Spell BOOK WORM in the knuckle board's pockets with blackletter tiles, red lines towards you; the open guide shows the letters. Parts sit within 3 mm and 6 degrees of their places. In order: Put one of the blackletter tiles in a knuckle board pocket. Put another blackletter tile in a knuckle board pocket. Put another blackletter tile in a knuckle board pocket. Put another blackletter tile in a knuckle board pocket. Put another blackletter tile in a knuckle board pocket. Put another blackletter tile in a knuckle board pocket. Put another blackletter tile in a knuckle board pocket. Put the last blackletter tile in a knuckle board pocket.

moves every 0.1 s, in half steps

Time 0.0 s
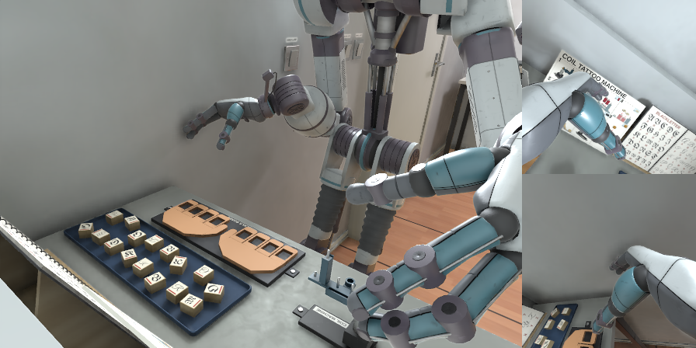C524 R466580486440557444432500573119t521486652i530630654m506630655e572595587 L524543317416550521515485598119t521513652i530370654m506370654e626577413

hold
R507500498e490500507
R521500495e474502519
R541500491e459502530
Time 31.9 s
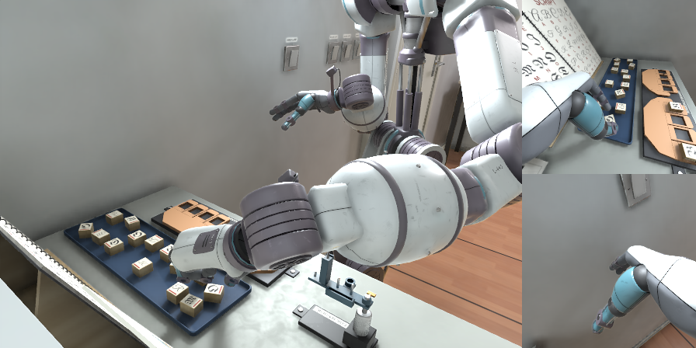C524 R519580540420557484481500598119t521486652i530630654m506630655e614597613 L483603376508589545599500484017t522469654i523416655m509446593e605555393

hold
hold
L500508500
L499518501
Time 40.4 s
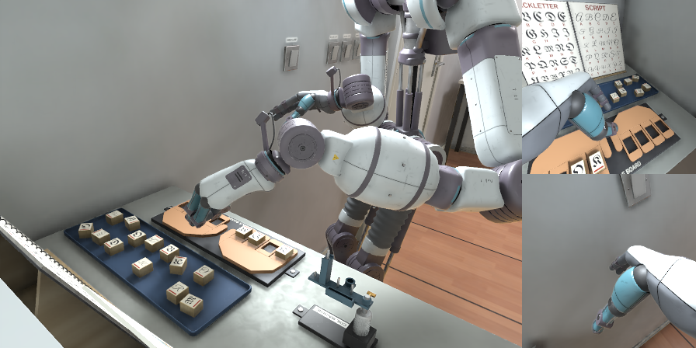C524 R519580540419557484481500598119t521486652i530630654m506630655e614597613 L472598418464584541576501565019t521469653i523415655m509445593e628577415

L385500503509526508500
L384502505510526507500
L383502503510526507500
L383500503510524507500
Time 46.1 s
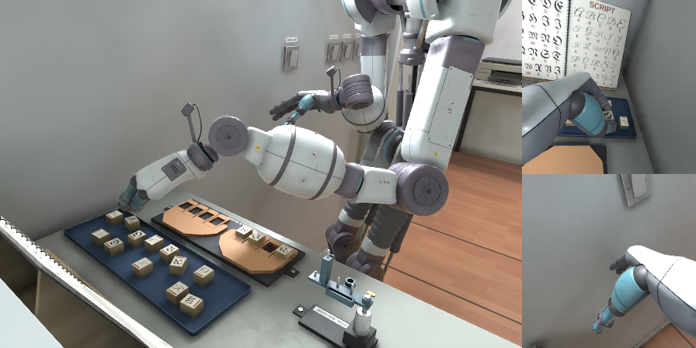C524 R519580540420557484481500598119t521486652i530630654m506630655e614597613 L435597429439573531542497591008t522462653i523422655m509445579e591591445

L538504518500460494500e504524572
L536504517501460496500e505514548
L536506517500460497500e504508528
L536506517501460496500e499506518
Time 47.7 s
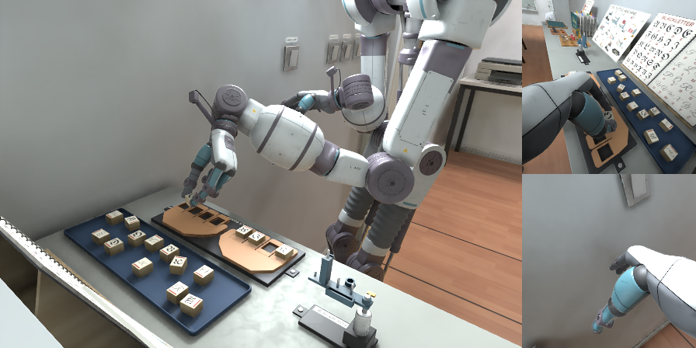C524 R519580540419557484481500598119t521486652i530630654m506630655e614597613 L465598438445576464438492578008t522462653i523422655m509445579e583596471

L525516515504466496500
L522520512504472496500
L516520509503478497500
L510526507501486499500
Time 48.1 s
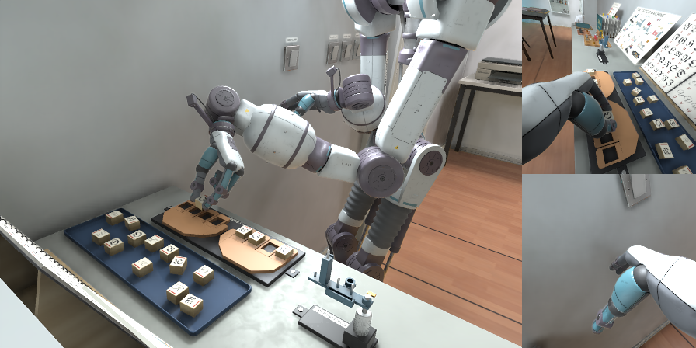C524 R519580540420557484481500598119t521486652i530630654m506630655e614597613 L470601440454577456424491564008t522462653i523422655m509445579e580596479

L504526504
L501522501
hold
hold
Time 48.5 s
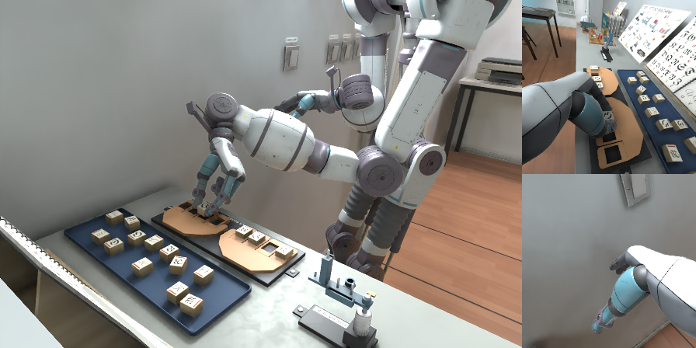C524 R519580540420557484481500598119t521486652i530630654m506630655e614597613 L471605440456577454422492562008t522462653i523422655m509445579e581596481

hold
L500504500499496499500
L500508500499492499500
L500510500
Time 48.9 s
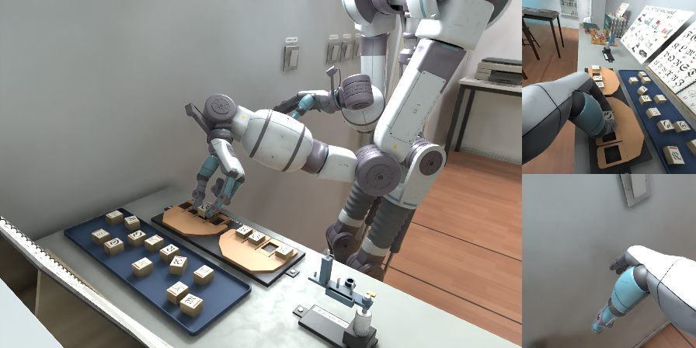C524 R519580540420557484481500598119t521486652i530630654m506630655e614597613 L471606440458577453420493559008t522462653i523422655m509445579e580596482

L500508500
L501504496
L501502496497500500500
L501504496494500500500
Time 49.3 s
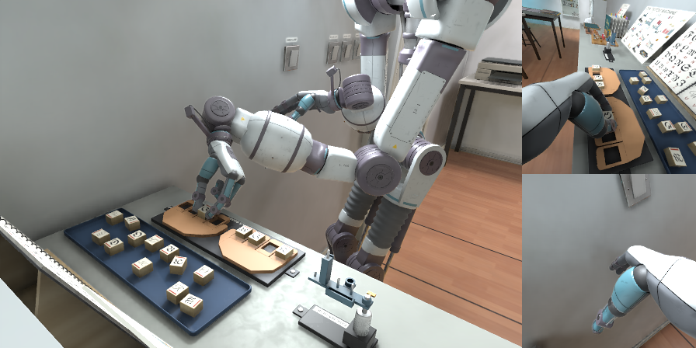C524 R519580540420557484481500598119t521486652i530630654m506630655e614597613 L471607440458577452420493559008t522462653i523422655m509445579e580596482

L501504499492500500500
L500504500489500500500
L500506503485500502500e505500488
L500506506485500502500
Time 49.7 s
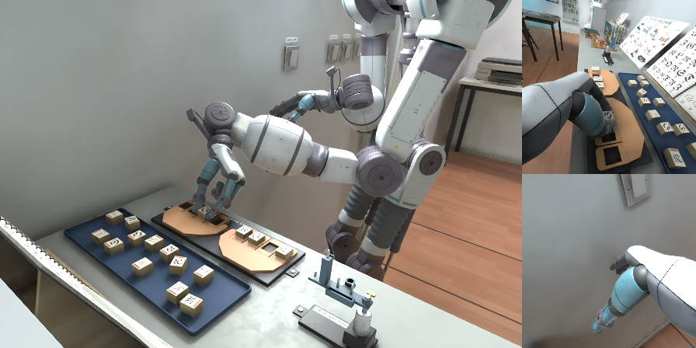C524 R519580540420557484481500598119t521486652i530630654m506630655e614597613 L471607440457572445420498559008t522462653i523422655m509445579e581596481

L502504504489500500500
L500504503
hold
hold
hold
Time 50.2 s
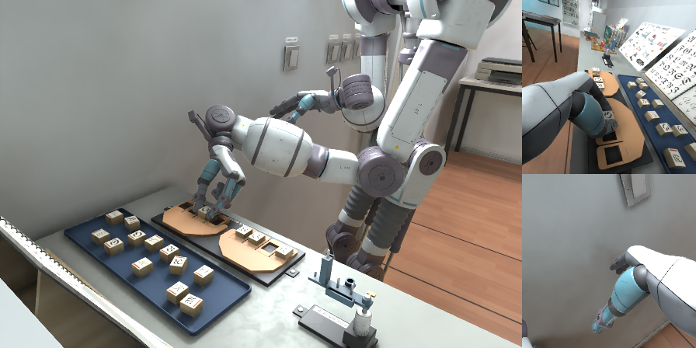C524 R519580540420557484481500598119t521486652i530630654m506630655e614597613 L471607440457570442419500559008t523462653i523422655m509445579e582596480

Lt500496499i501505499
Lt500499500i500501500
Lt500501500i500499500
hold
Lt500502500i500499500
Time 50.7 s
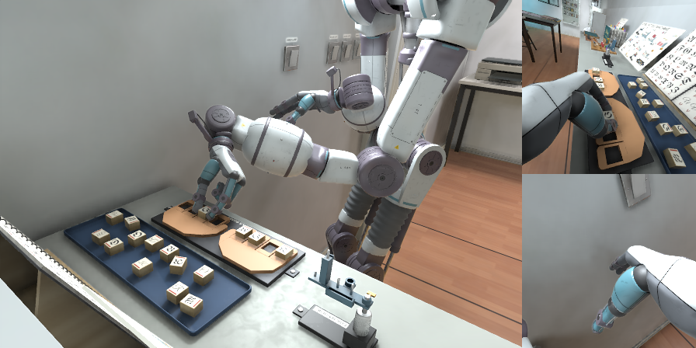C524 R519580540420557484481500598119t521486652i530630654m506630655e614597613 L471607440457570442419500559010t523463653i523421655m509445579e582596480

Li500499500
Lt499505500i499496500
hold
Lt500502500i499495500
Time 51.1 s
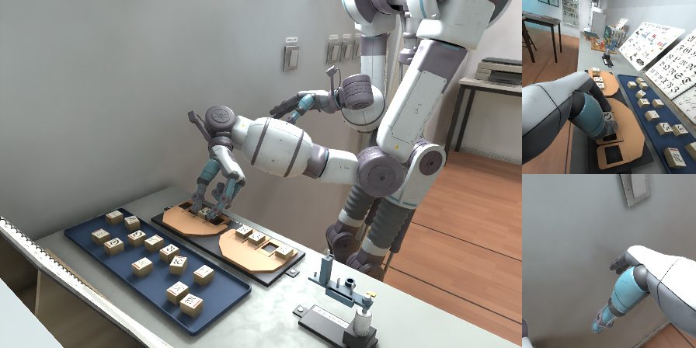C524 R519580540420557484481500598119t521486652i530630654m506630655e614597613 L471608440458570442419500559015t523467653i523418655m509445579e581596480

Lm500501505
L500492500t499500501i500499500m500500507
L500480500m500500507
L500470494500502500500t499501500m499500508
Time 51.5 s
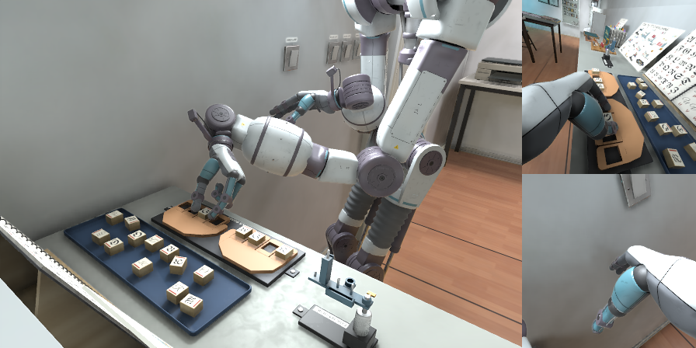C524 R519580540420557484481500598119t521486652i530630654m506630655e614597613 L471606440458570443420500559017t522468653i523415655m509445585e581596480

L502466486500506500500m499500503
L504470472503514497500m500500503
L505476459504522496500m500500503e528504449
L506484446506530497500m500500503e541504435
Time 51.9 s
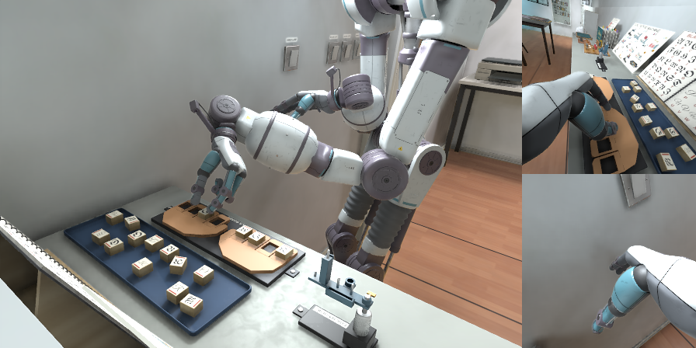C524 R519580540420557484481500598119t521486652i530630654m506630655e614597613 L472600436454571448425500566017t522468653i523415655m509445590e584596474

L507488436505536494500e553502424
L507490428505538494500m500500502e558498420
L507494428505540494500m500500501e560494417
L507498428505540494500e562490415
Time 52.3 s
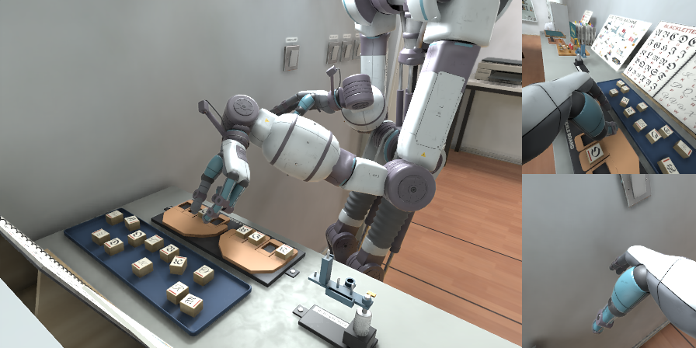C524 R519580540420557484481500598119t521486652i530630654m506630655e614597613 L473598422445575463444500583017t522468653i523415655m509446593e594596458

L507498428504540493500e560484414
L507498425504540493500e559478413
L505500426504542493500e559472413
L504500425502542491500e556466410
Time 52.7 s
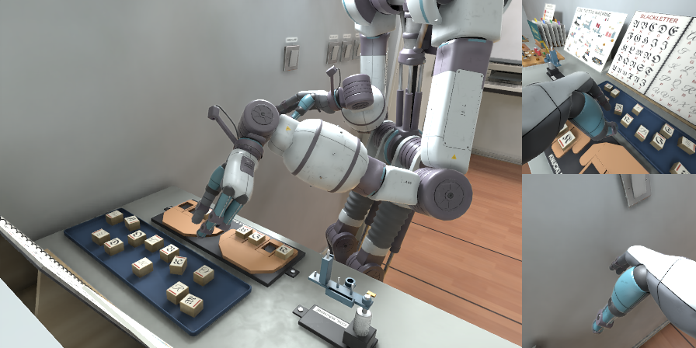C524 R519580540420557484481500598119t521486652i530630654m506630655e614597613 L474598409442579482470500595017t522468653i523415655m509446593e606592441

L504498425502540491500e553460410
L505500426502540491500e550454410
L504498428502540491500e549448412
L503500426501540493500e546444412
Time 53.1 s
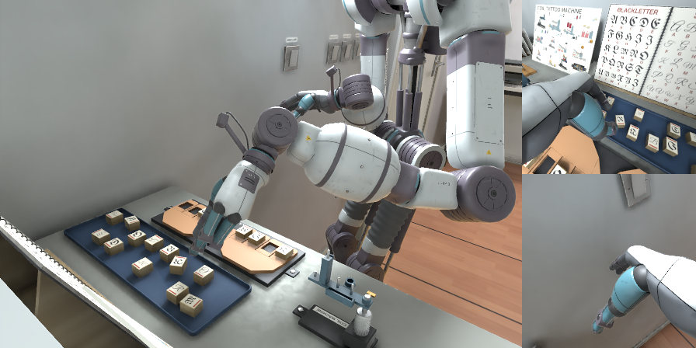C524 R519580540420557484481500598119t521486652i530630654m506630655e614597613 L474598395445583498497500600017t522468653i523415655m509446593e616583423

L504498425501540493500
L504504425500540492500
L501500425500540492500
L503504429500540492500
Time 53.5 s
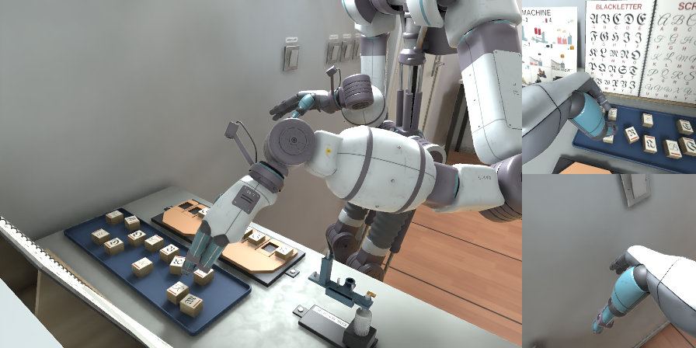C524 R519580540420557484481500598119t521486652i530630654m506630655e614597613 L475598381452587513525500597017t522468653i523415655m509446593e623571407

L503506435498536493500e520428431
L503510443498530496500
L502512456498522496500
L502520472500514497500
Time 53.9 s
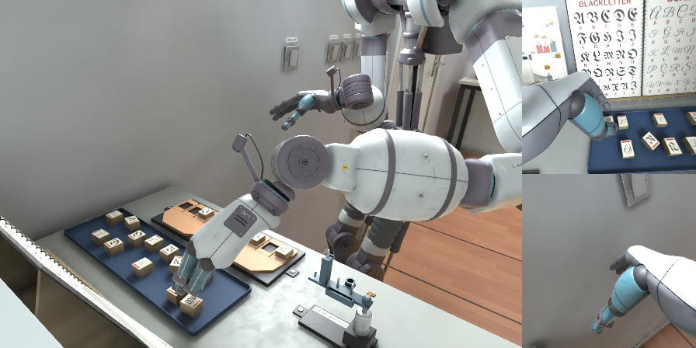C524 R519580540420557484481500598119t521486652i530630654m506630655e614597613 L476600370459589521546500589017t522468653i523415655m509446593e626559396

L499520486
L501518496500502500500
hold
hold
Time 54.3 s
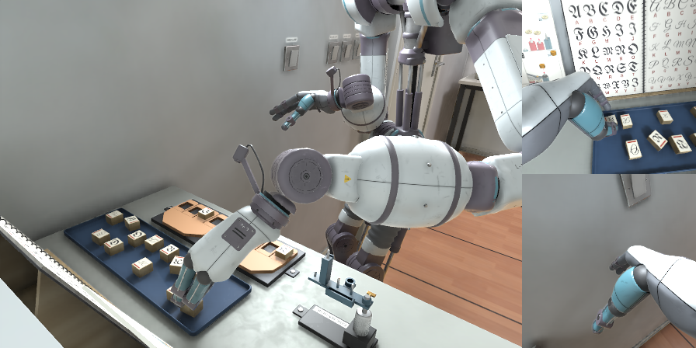C524 R519580540420557484481500598119t521486652i530630654m506630655e614597613 L476603369461589522548500587017t522468653i523415655m509446593e626558395

hold
hold
L497510500
L496518502
L496524502499502501500
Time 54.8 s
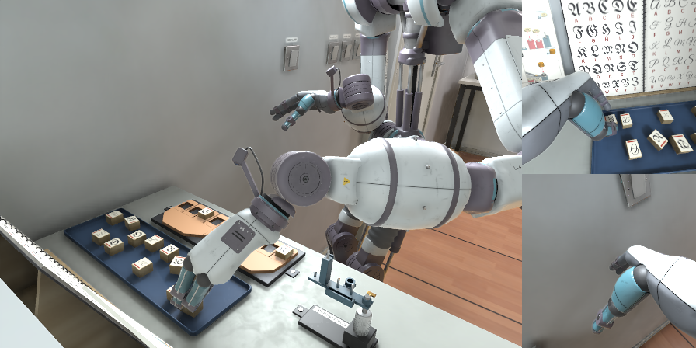C524 R519580540420557484481500598119t521486652i530630654m506630655e614597613 L476604369460589522548500588017t522468653i523415655m509446593e625559396

L499522499
L501520499
L500514500
L500508500
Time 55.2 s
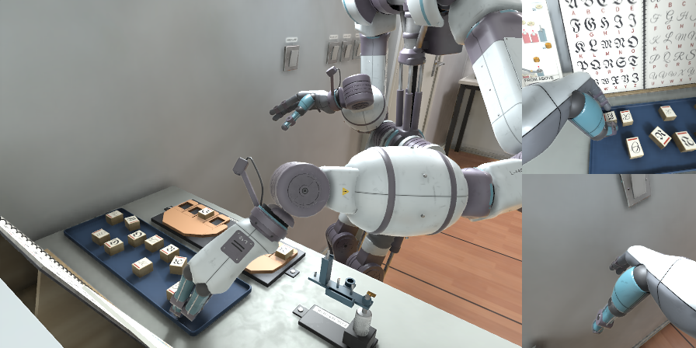C524 R519580540420557484481500598119t521486652i530630654m506630655e614597613 L475608369460589522549501587017t522468653i523415655m509446593e625560397

L500504500
hold
Lt500499500i500502500
Lt500496500i501506500
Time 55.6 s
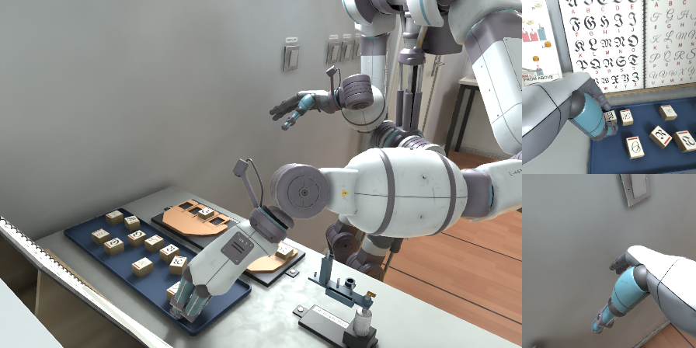C524 R519580540420557484481500598119t521486652i530630654m506630655e614597613 L475609369460589522549501587017t522468653i523416655m509446593e625560397

hold
Lt500496500i501506500
Lt499497500i500506500
Lt499497500i500506500
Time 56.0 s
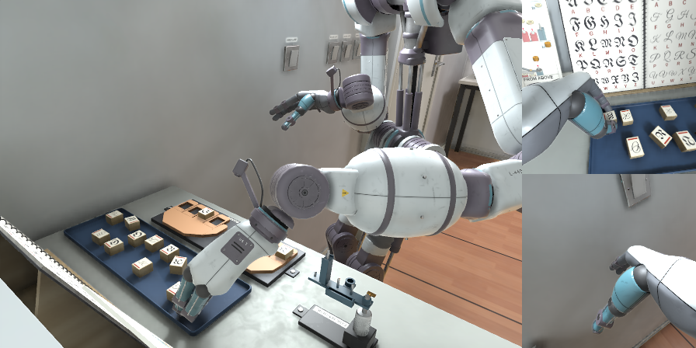C524 R519580540420557484481500598119t521486652i530630654m506630655e614597613 L475609369460589522549501587010t522464653i523422655m509446593e625560397

Li500503499
L500502500t501494498i501506497m500500497
L500500500t502490497i502509496m500501496
L500488500t501490497
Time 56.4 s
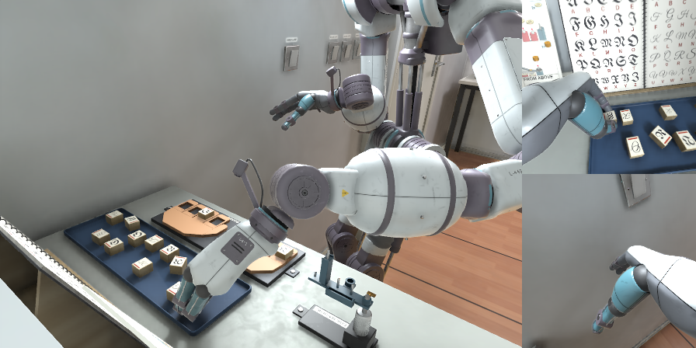C524 R519580540420557484481500598119t521486652i530630654m506630655e614597613 L475609369460589522549501587008t522464653i524424654m509446590e625561397

L499474501t501490498i501510498m500500496
L498462509500496500500m500500496
L494460519500492500500m500500496
L490462537500486500500m500500496e486514512
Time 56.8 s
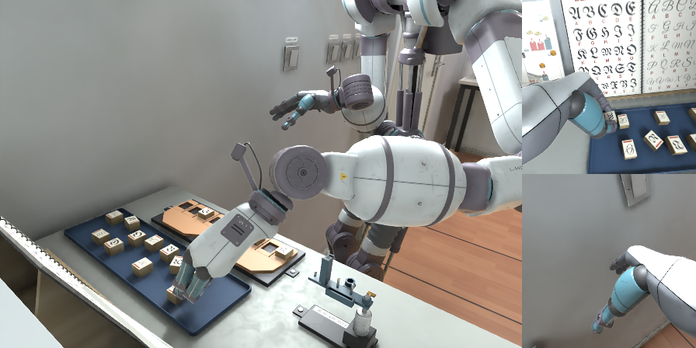C524 R519580540420557484481500598119t521486652i530630654m506630655e614597613 L475603370459589521547501588008t521463653i524424655m509446586e625560397

L485468554500480500500e476530524
L480478574501472499500m500500496e461550546
L477488587501466499500e446564562
L471490596500462500500m500499497e434566572
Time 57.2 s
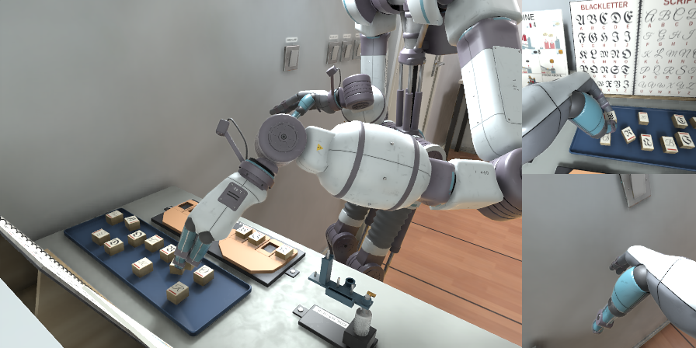C524 R519580540419557484481500598119t521486652i530630654m506630655e614597613 L471597385456589513527500596008t521464653i524424655m509446581e618569405

L472500599499462499500e427564577
L470500598499462499500e421558583
L471500596499462499500e417552584
L470500598500460500500e414544587
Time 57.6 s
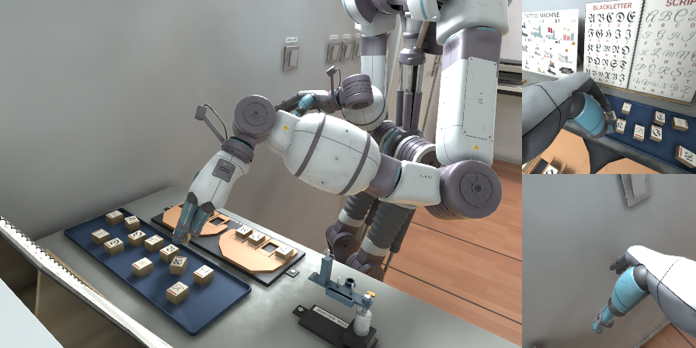C524 R519580540419557484481500598119t521486652i530630654m506630655e614597613 L465597404454589500501500600009t521464653i524424655m509445580e604581421

L472504599500460497500e412538590
L470502598499462499500e410530592
L473508595499464499500e416524591
L475516583500468497500e428518584
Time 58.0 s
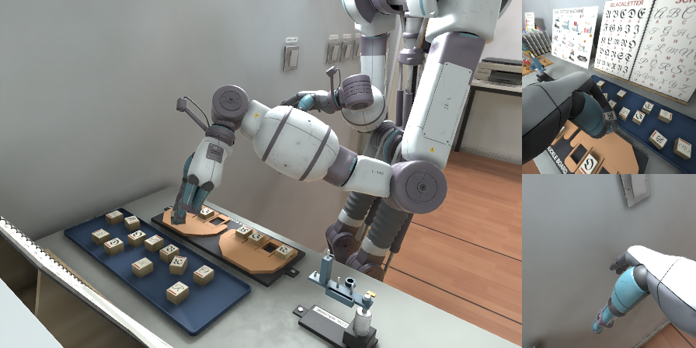C524 R519581540420557484481500598119t521486652i530630654m506630655e614597613 L460598422455589488475500597009t521464653i524424655m509445580e587587438

L477518569501472499500e441512570
L485526549500480500500
L493534529499488499500
L496528510
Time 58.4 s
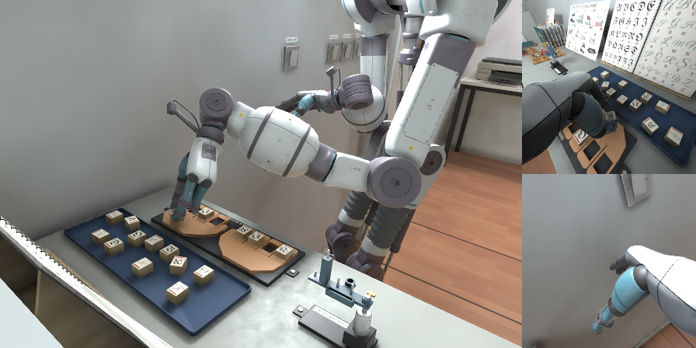C524 R519580540420557484481500598119t521486652i530630654m506630655e614597613 L457603431458589483463500593009t521464653i524424655m509445580e579589450

L500524503
L500514500
hold
hold
hold
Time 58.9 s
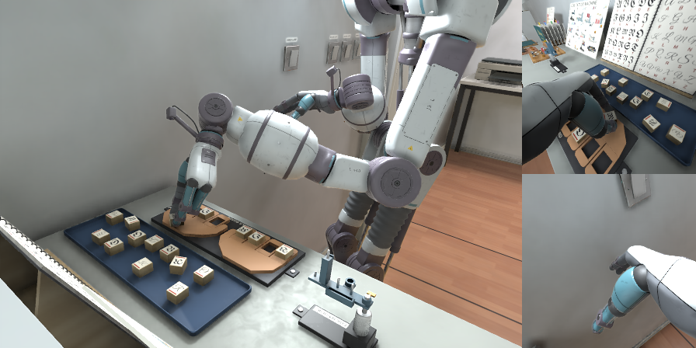C524 R519580540420557484481500598119t521486652i530630654m506630655e614597613 L457606431458589483463500593009t521463653i524424655m509445580e579590451

Lt501495499i501505499
Lt500501500i500501500
Li500499500
Lt500501500
Li500499500
Lt500501500i500499500
Lt500505500i499495500m500500501
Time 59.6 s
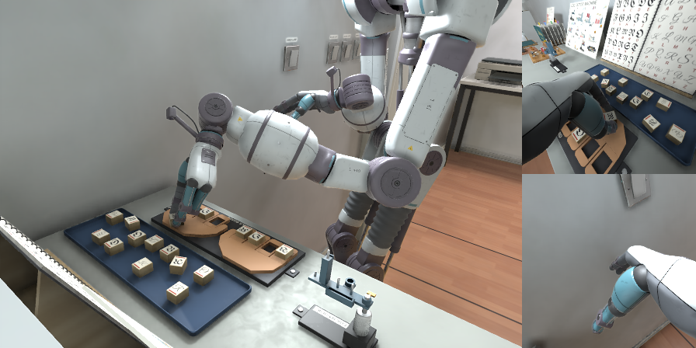C524 R519580540420557484481500598119t521486652i530630654m506630655e614597613 L457606431458589483463500593012t521466653i523422655m509445580e579590451

Lt500506500i499493499m500501506
Lt500504500m500501505
Lt501500500i500498500m500503506
L500494500t500498500m500502505
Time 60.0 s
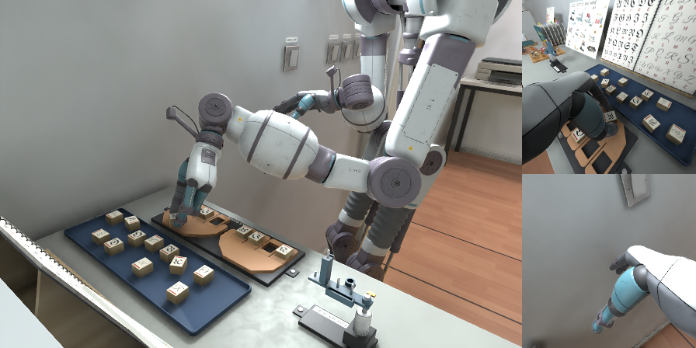C524 R519580540420557484481500598119t521486652i530630654m506630655e614597613 L457606431458589483463500593019t521470653i523415655m509446585e579590451

L500482500m500501505
L500474500501502501500
L500476500500508503500m500499502
L501484499500514503500t500502500i499497500m500499502
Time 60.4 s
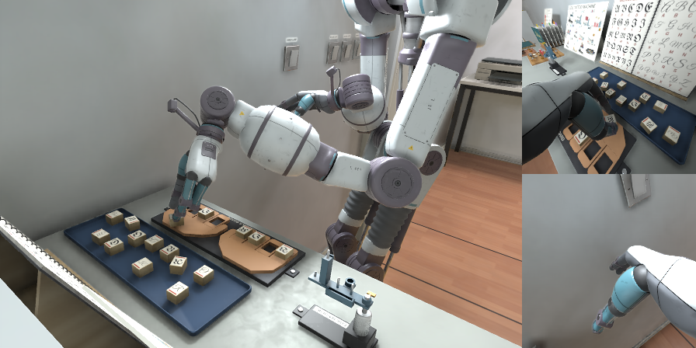C524 R519580540420557484481500598119t521486652i530630654m506630655e614597613 L457602431457589484465500594017t521469653i523416655m509447590e579589450

L503488497499522504500m500499502e530498465
L504490496497528506500m500499502e541496456
L504494496499534507500e552494453
L501496496500538508500
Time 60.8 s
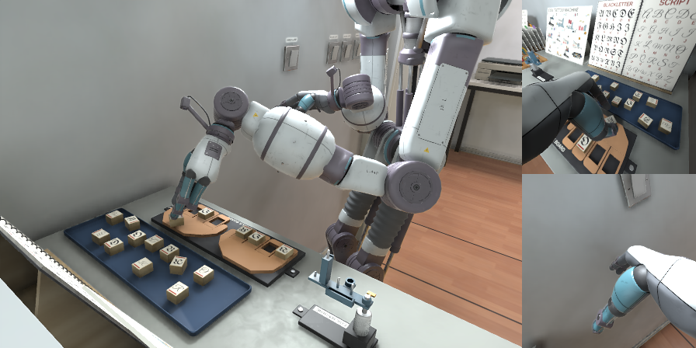C524 R519580540419557484481500598119t521486652i530630654m506630655e614597613 L457599430451587493486500599021t521471653i522413655m509446592e586589442

L503498494500540508500
L504502496500540508500
L503502494500538508500e557484441
L500502494503538508500
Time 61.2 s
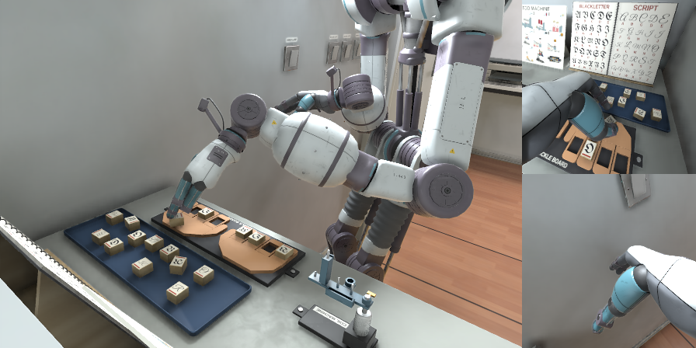C524 R519580540420557484481500598119t521486652i530630654m506630655e614597613 L457600430446584506513501599021t521471653i522413655m509446592e598586432

L500502494503540508500
L500498494503540508500
L501500493503540508500
L501502493505540510500e544458434
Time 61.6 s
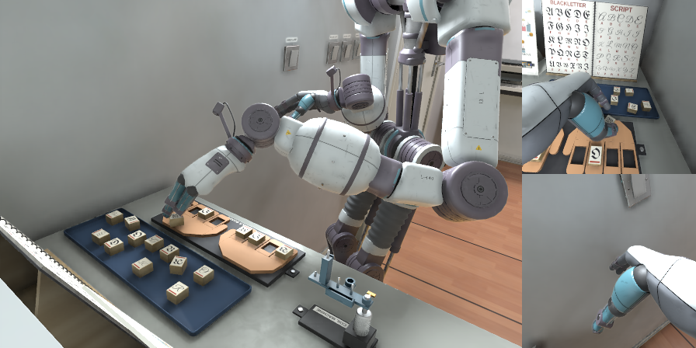C524 R519580540420557484481500598119t521486652i530630654m506630655e614597613 L457600430446581523539500592021t521471653i522413655m509446592e607581420

L500502494506540508500
L498500493506540508500
L498502493505538507500
L498502493506538505500
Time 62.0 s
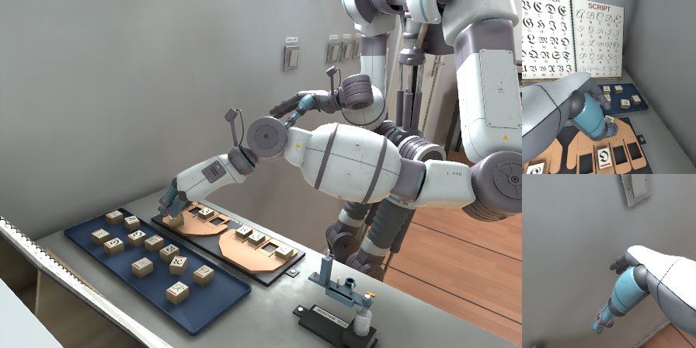C524 R519580540420557484481500598119t521486652i530630654m506630655e614597613 L457600430450578537560501580021t521471653i522413655m509446592e613572408

L497500494507540507500
L497500492507540507500
L498502493507540507500e491418430
L497500492507538504500
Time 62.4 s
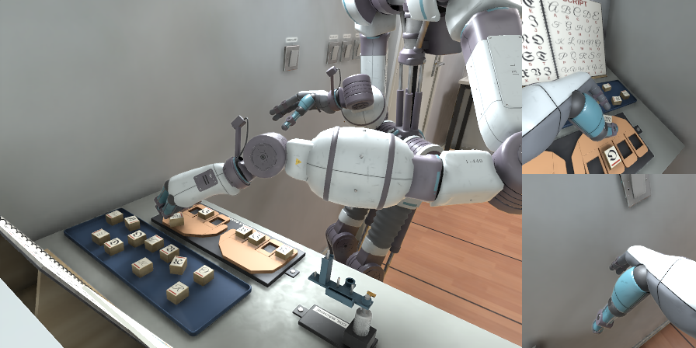C524 R519580540419557484481500598119t521486652i530630654m506630655e614597613 L457600430461574554581501558021t521471653i522413655m509446592e614558395

L497498492507538504500
L495500493509534502500
L495500493507528504500
L495498493506522503500
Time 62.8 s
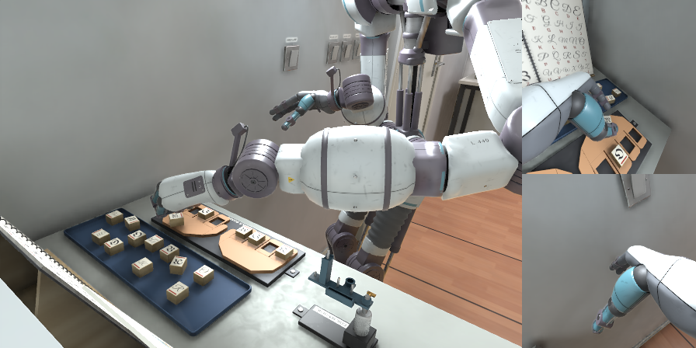C524 R519580540420557484481500598119t521486652i530630654m506630655e614597613 L457600430472571564592501539021t521471653i522413655m509446592e608545385

L498500496504514501500
L497498497501508501500
hold
hold
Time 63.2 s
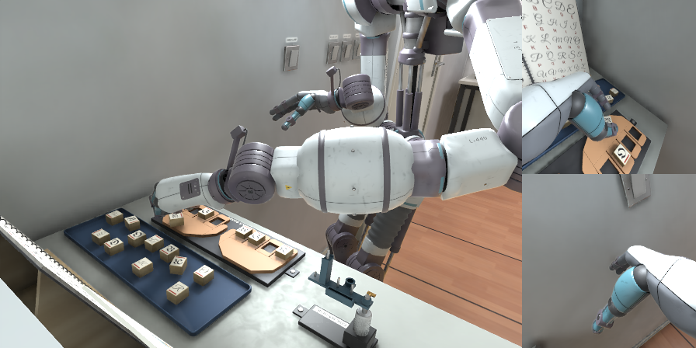C524 R519580540420557484481500598119t521486652i530630654m506630655e614597613 L457600429475570567594501534021t521471653i522413655m509446592e607543385

hold
L500508500501500499500
L500518500
L501526501500498497500
L500524500
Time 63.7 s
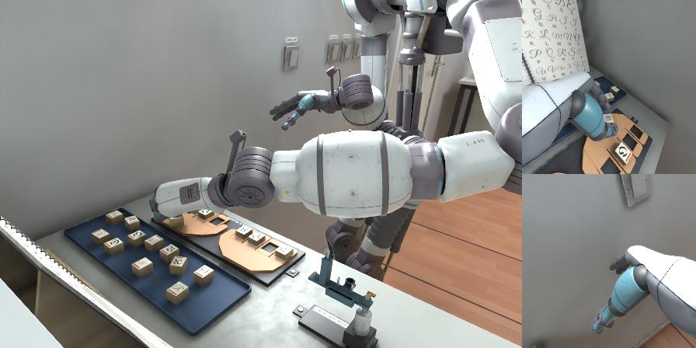C524 R519580540420557484481500598119t521486652i530630654m506630655e614597613 L457603429476570567594500534021t521471653i522413655m509446592e606544385

L500520500
L500516500
L500510500
L500504500
